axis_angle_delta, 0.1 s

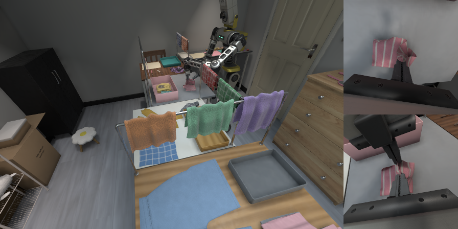R 408 67 880, 77 -16 -62, -15 -99 7, 2. L 476 59 879, -7 -15 -99, -16 -98 16, 2. Base. Camera 901 1453 1583, -12 -76 -64, -98 21 -6

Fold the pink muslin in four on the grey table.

right position: 0.0 0.0 -0.1; rotation: -0.70 0.71 0.06 0.1; gripper: 0.3
left position: 0.0 0.0 0.0; rotation: 0.89 -0.25 -0.38 0.1; gripper: 0.3
